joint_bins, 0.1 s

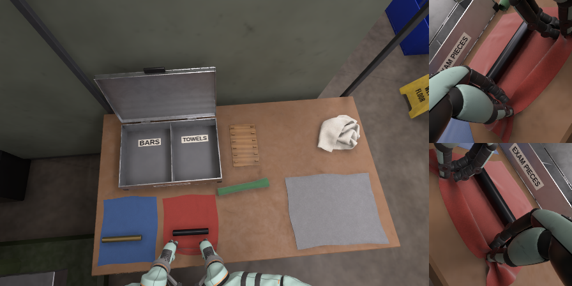R joints 91 47 -98 111 59 -66 107, 498 -65 863, 0 -1 -100, 96 28 0, 0, tips 14 36 105, 18 47 105, 4 42 106. L joints 58 39 -58 109 60 -92 87, 503 60 862, 0 0 -100, -96 27 0, 0, tips 14 -38 104, 18 -51 104, 3 -43 105. Torso joints 236. Base. Camera 549 -97 1891, 34 -3 -94, -8 -100 0

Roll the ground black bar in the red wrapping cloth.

128 128 128 128 128 128 128 0 128 128 128 128 128 128 128 128 128 128 128 128 128 128 128 128 0 128 128 128 128 128 128 128 128 128 128 128 128 128
